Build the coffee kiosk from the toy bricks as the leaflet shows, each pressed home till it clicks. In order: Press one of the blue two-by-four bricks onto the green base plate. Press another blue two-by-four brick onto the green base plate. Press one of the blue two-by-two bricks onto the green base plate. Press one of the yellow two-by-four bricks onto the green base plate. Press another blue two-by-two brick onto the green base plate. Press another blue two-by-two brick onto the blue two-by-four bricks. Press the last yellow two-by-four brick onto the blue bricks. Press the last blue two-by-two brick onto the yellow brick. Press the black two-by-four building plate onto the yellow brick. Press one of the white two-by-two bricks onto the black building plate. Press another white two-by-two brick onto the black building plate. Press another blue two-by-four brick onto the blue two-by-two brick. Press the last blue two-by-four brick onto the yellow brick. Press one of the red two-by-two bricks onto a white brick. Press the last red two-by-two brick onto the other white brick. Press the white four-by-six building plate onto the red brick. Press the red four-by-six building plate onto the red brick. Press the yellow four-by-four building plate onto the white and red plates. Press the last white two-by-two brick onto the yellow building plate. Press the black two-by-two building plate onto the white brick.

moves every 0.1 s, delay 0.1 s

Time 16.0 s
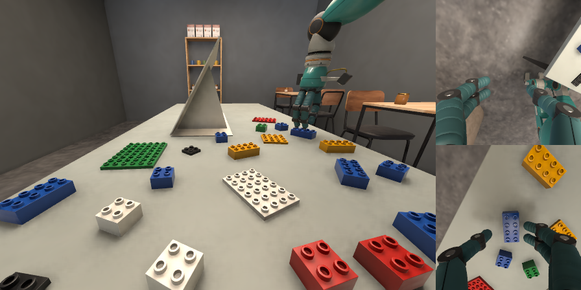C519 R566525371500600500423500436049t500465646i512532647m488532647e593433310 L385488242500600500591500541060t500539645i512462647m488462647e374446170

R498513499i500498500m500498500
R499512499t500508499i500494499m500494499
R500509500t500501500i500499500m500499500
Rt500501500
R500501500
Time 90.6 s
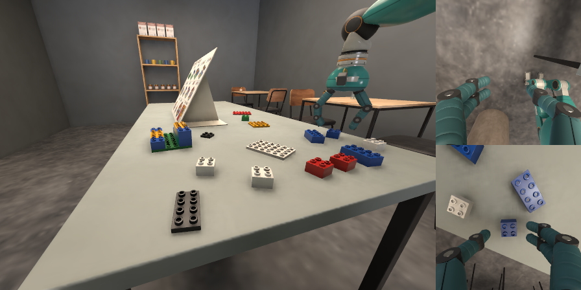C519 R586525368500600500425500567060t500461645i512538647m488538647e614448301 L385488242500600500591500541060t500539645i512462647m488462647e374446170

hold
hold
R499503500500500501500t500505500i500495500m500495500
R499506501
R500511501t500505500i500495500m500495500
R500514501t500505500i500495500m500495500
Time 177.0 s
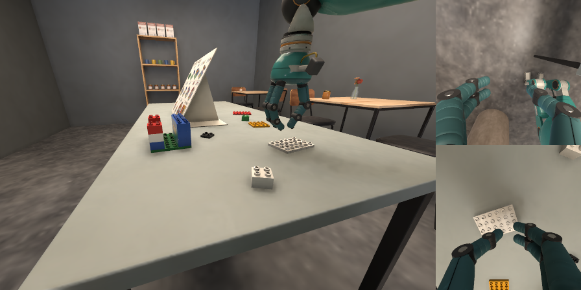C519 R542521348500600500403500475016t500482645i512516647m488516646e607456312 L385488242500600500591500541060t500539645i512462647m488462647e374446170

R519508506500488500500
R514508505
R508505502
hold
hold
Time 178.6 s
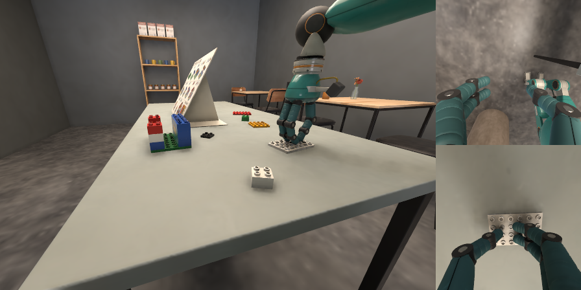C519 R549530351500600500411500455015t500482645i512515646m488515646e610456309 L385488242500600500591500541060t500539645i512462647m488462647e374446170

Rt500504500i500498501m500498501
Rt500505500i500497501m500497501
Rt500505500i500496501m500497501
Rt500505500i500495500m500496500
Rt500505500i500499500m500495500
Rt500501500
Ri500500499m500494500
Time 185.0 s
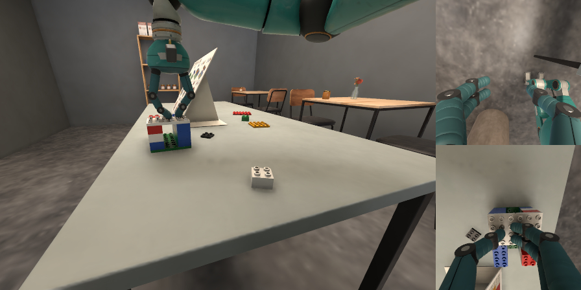C519 R472515351498600499407498464009t500486645i512513646m488512646e546469335 L385488242500600500591500541060t500539645i512462647m488462647e374446170

R500490500t500494501i500505501m500506501
R500484500t500498501i500502501
R500483500m500500501
R500485500t500501500i500499500m500499500
R500491500
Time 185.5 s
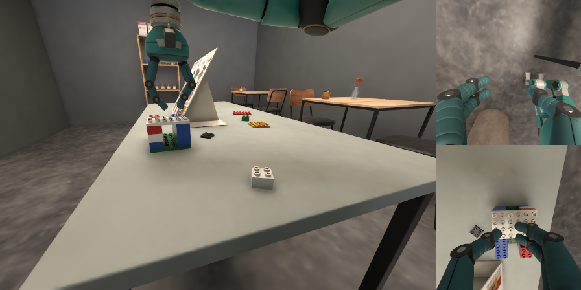C519 R472508351497600499407497464021t500480646i512519647m488519647e545467335 L385488242500600500591500541060t500539645i512462647m488462647e374446170

R500497500
hold
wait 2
B500498503
B501494507
B502490512
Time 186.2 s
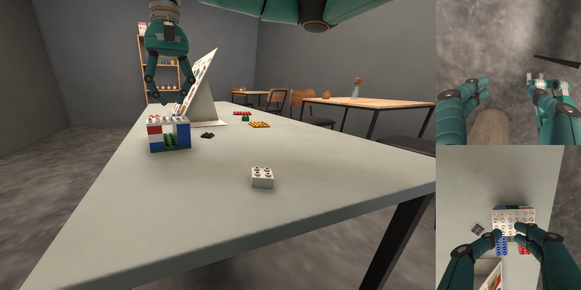C519 R472506351497600499407497464020t500481646i512518647m488518647e545466335 L385489242500600500591500541060t500539645i512462647m488462647e374446170

R501501501 B502486517
B502482522
B503478526
B504475530
B505473534
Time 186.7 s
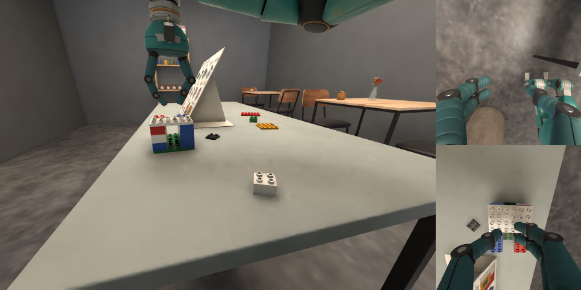C519 R472507351498600500407498464020t500481646i512518647m488518647e545466335 L385489242500600500591500541060t500539645i512462647m488462647e374446170

B505470537
B505468540
B506466542
B506464544
B506463545
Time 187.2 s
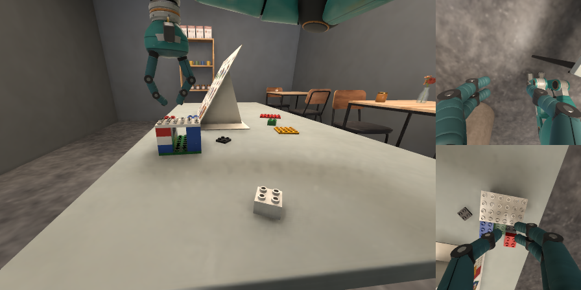C519 R472507351498600499407497464020t500481646i512518647m488518647e545466335 L385488242500600500591500541060t500539645i512462647m488462647e374446170

B507463545
B507464545
B506464545
B506464544
B506466542
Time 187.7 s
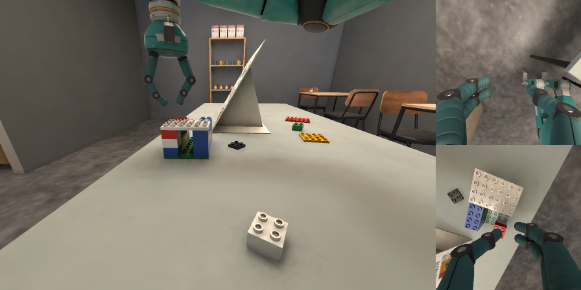C519 R472507351498600499407498464020t500481646i512518647m488518647e545466335 L385488242500600500591500541060t500539645i512462647m488462647e374446170

B506468540
B505470538
B504472534
B504475530
B504478527
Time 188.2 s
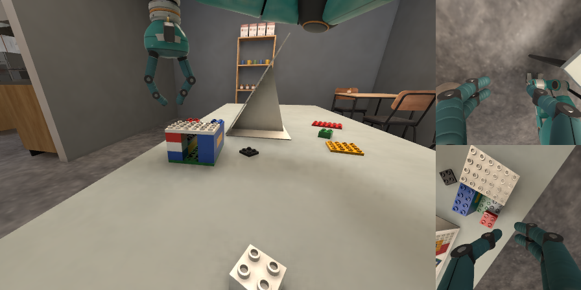C519 R472507351498600499407497464020t500481646i512518647m488518647e544466335 L385488242500600500591500541060t500539645i512462647m488462647e374446170

B503482523
B502486518
B501490513
B501493508
hold
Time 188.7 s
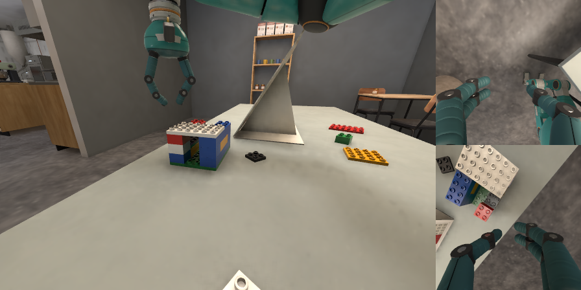C519 R472507351497600499407497464020t500481646i512518647m488518647e544466335 L385488242500600500591500541060t500539645i512462647m488462647e374446170

hold
hold
hold
hold
hold
R500491500t500502499i500498499m500498499
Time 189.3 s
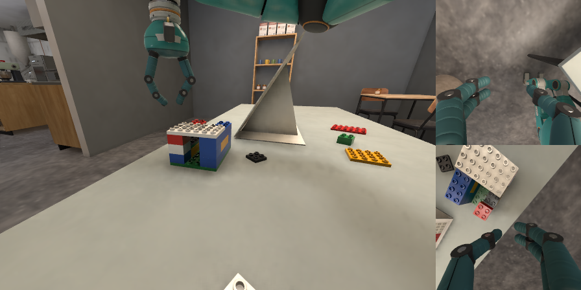C519 R472507351497600499407497464020t500481646i512518647m488518647e545466335 L385488242500600500591500541060t500539645i512462647m488462647e374446170

R503482499t500506498i500495498m500495498e502485500
R517482493500503500500t500502500i500498500m500498500e517481501
R533487487500507500500t500504499i500497499m500497499e536487500
R547497482500510500500t500498501i500502501m500502501
R554505479499511499500
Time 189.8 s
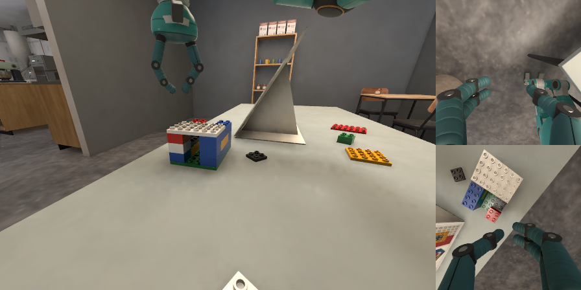C519 R479500348498600500405498469013t500484645i512515646m488515646e553460335 L385488242500600500591500541060t500539645i512462647m488462647e374446170

R556510478498511499500
R556509478499511499500
R557509477499511499500
R557508477499511499500
R556509478499511499500
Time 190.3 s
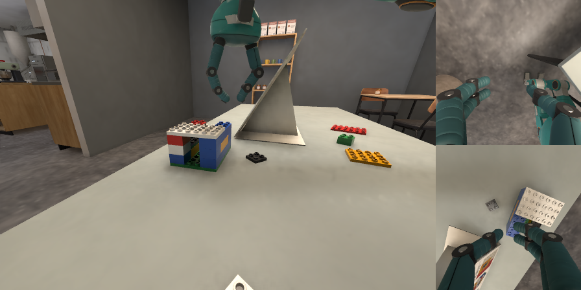C519 R510504336498600501401498490016t500483645i512516647m488516646e584459328 L385489242500600500591500541060t500539645i512462647m488462647e374446170

R556509479499511499500
R557509481499512499500
R556509487499512499500
R553509506499511500500
R550508526500511500500
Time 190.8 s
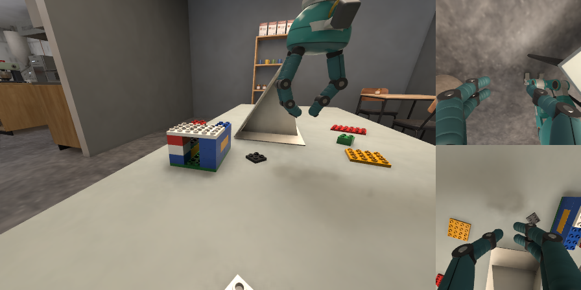C519 R541509325500600500401500512016t500483645i512516647m488516646e613445302 L385489242500600500591500541060t500539645i512462647m488462647e374446170

R548509537500512499500
R546509540500512499500
R545509540500511500500
R545509540500511500500
R545509540501511499500
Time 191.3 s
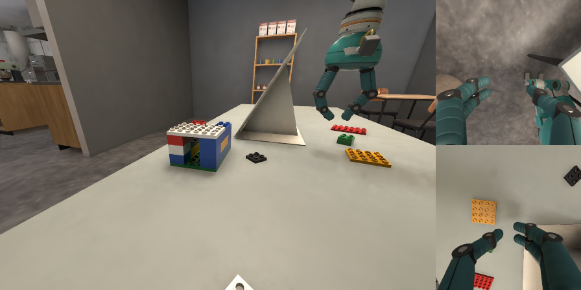C519 R568514344499600499406500533016t500483645i512516647m488516646e617437290 L385489242500600500591500541060t500539645i512462647m488462647e374446170

R545509540501511499500
R545509541501511499500
R545509541501511499500
R545509540500511499500
R544509540500511499500
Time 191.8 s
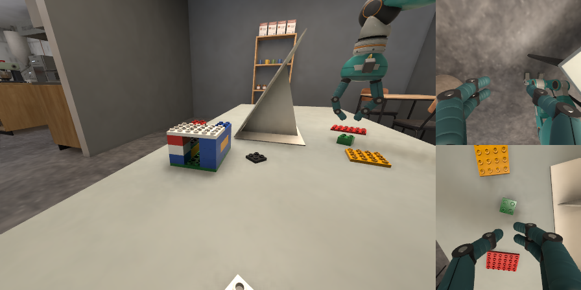C519 R594519366500600500415500552016t500483645i512516647m488516646e616443296 L385489242500600500591500541060t500539645i512462647m488462647e374446170

R540509538501510499500
R534509533501508499500
R524509524501505499500e485519521
R514509515
R505505507
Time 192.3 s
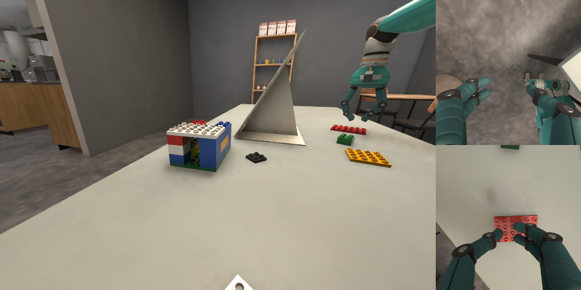C519 R614524384500600500425500566016t500483645i512516647m488516646e609457310 L385489242500600500591500541060t500539645i512462647m488462647e374446170

hold
hold
hold
R500500501
hold
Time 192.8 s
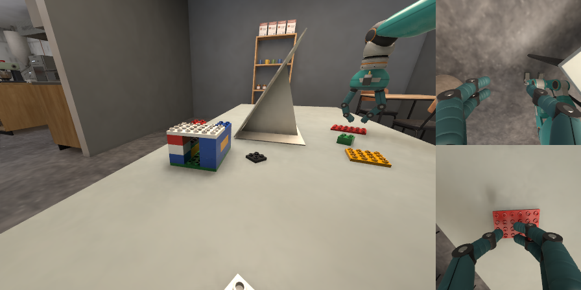C519 R616525385500600500425500566016t500483645i512516647m488516646e608458311 L385489242500600500591500541060t500539645i512462647m488462647e374446170

R498503501
R498506501
R498510500
R499512500
R499511500
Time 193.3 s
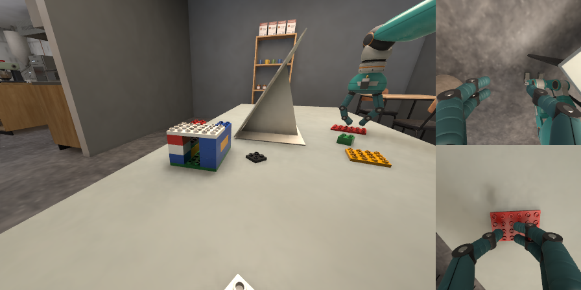C519 R615528386500600500425500566016t500483645i512516647m488516646e608459312 L385489242500600500591500541060t500539645i512462647m488462647e374446170

R500508500
R500504500
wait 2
Rt500504500i500497500m500497500
Ri500496500m500496500
Rt500505500
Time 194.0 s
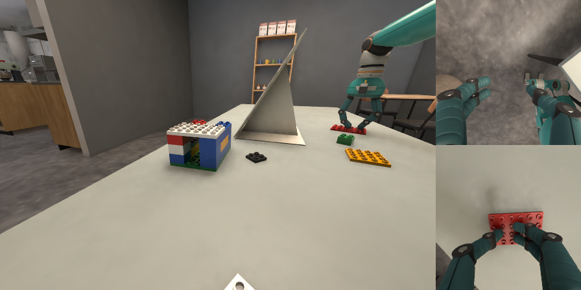C519 R615531386500600501425500566015t500483645i512515646m488515646e608460312 L385489242500600500591500541060t500539645i512462647m488462647e374446170

Rt500505500i500496500m500496500
Rt500505500i500501500m500501500
Rt500505500
Rt500506498i500496499m500496499
Rt500515492i500487495m500487495
Rt500523486i500480492m500480492
Rt500526484i500479490m500479490
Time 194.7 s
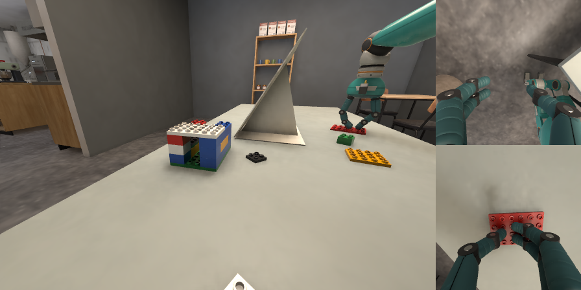C519 R615531386500600500425500566007t500488646i512512646m488512646e608460312 L385489242500600500591500541060t500539645i512462647m488462647e374446170

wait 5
R500500500
R500499500
R500497500t500524486i500481491m500481491
R500494500t500519490i500485494m500485494
R500491500
R500487500
R500482500
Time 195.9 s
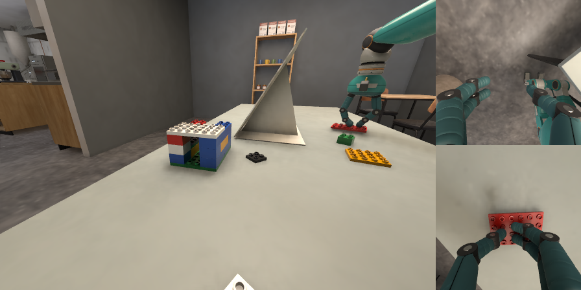C519 R615529386500600500425500566007t500488646i512513647m488512647e608460312 L385489242500600500591500541060t500539645i512462647m488462647e374446170

R500478500
R500481500
R500487500
R500493500
hold
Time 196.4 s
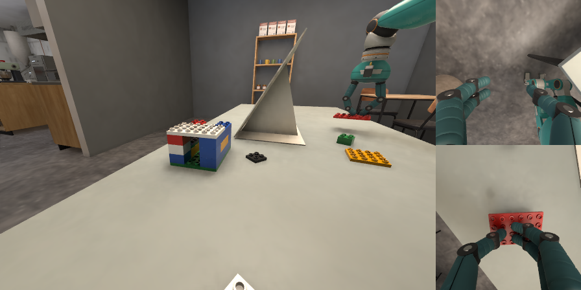C519 R615519386500600500425500566007t500488646i512513647m488512647e608456311 L385489242500600500591500541060t500539645i512462647m488462647e374446170

hold
hold
B496501495
B483502481
B468504463
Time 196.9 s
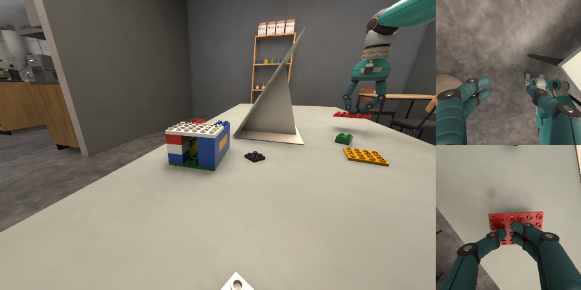C519 R615519386500600500425500566007t500488646i512513647m488513647e607456312 L385489242500600500591500541060t500539645i512462647m488462647e374446169

B457505451
B455506449
B462505456
B477503472
hold
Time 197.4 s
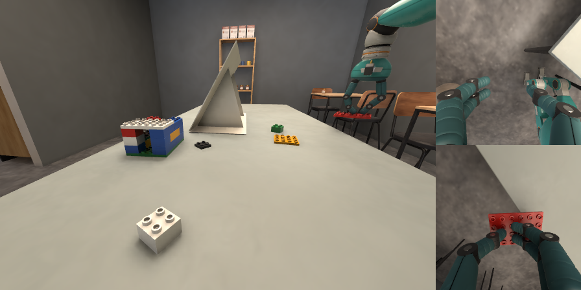C519 R615518386500600501425499566007t500488646i512513647m488512647e606456314 L385488242500600500591500541060t500539645i512462647m488462647e374446170

hold
hold
hold
hold
hold
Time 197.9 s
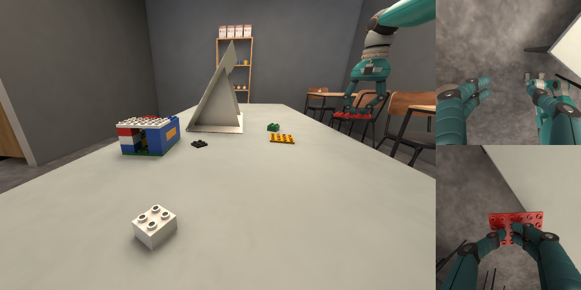C519 R615518386500600500425500566007t500488646i512513647m488512647e608456311 L385489242500600500591500541060t500539645i512462647m488462647e374446170

hold
hold
hold
R491499497500499500500
R479499493500497500500
R465498489500496500500
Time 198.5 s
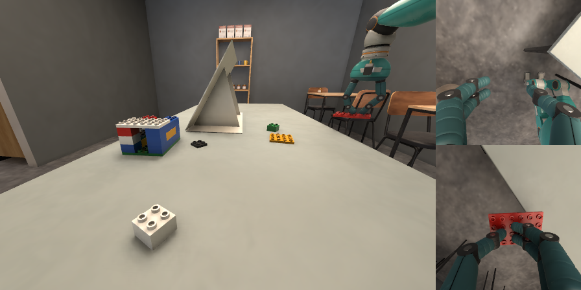C519 R613518385500600500424500566007t500488646i512513647m488512647e608456310 L385489242500600500591500541060t500539645i512462647m488462647e374446170

R453496486500495500500
R445495483500493501500
R441496481499493501500t500521488i500483492m500483492
R440496481499493501500t500524486i500481491m500481491
R440496481500493501500t500523487m500482491
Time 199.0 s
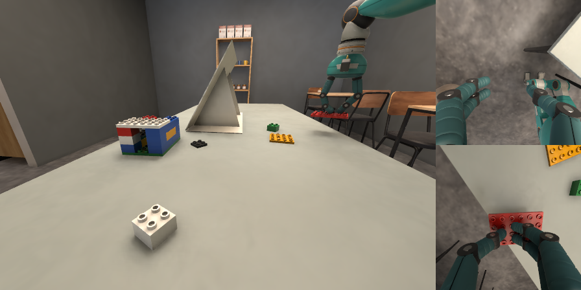C519 R587516377501600500418500557007t500488646i512513647m488513647e611451306 L385489242500600500591500541060t500539645i512462647m488462647e374446170

R440495481500493501500t500520489i500484493m500484493
R440495481499492500500t500519490i500485493m500485493e487506515
R439495482499492500500e483506518
R439495482500493501500e479510521
R440496481499493501500e476512522
